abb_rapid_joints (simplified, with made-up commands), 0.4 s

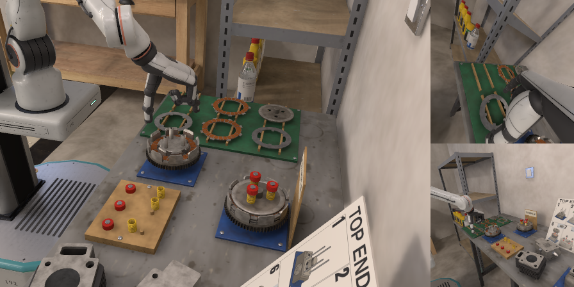R joints 30 7 111 26 64 -110, 554 -133 851, 1 0 -100, 79 62 1, 84, tips 21 -5 177, 22 138 178, 8 62 105, -14 57 94, -30 56 85. Torso joints 335. Camera 804 -1034 1374, -11 82 -56, 98 17 5
MoveAbsJ [30.2,6.9,111.4,26.3,63.9,-109.8], v10, fine, tool0;
g_MoveTo 83.6;
Set_thumb [21.1,-5.0,176.5];
Set_index [21.7,137.8,177.9];
Set_middle [8.5,62.0,105.3];
Set_ring [-13.7,56.9,94.2];
Set_little [-30.2,55.6,84.8];
Set_torso [335.3];

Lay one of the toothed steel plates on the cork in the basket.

MoveAbsJ [30.2,8.3,113.1,28.8,60.9,-111.2], v60, fine, tool0;
g_MoveTo 83.9;
Set_thumb [21.3,-4.8,176.0];
Set_middle [8.5,62.1,106.0];
Set_little [-30.1,55.6,84.8];
